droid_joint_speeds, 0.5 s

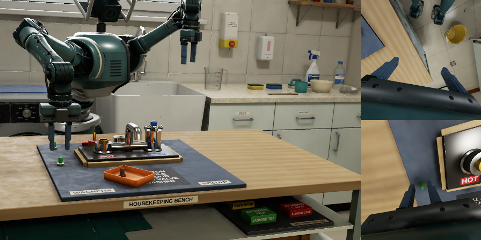R joints 14 112 -45 71 122 -71 14, 261 -705 66, 0 0 -100, 77 63 0, 32. L joints 126 10 -95 80 -56 97 -110, 417 -9 277, 0 0 -100, 0 100 0, 110. Torso joints 341. Base. Camera 1015 -1974 458, -29 93 -20, 95 31 6

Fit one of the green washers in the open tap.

[-0.06, -0.07, 0.12, -0.11, -0.05, -0.06, -0.01, 0.71, 0.00, 0.00, 0.00, -0.01, 0.00, 0.00, 0.00, 0.00, 0.000, 0.000, 0.000, 0.000]
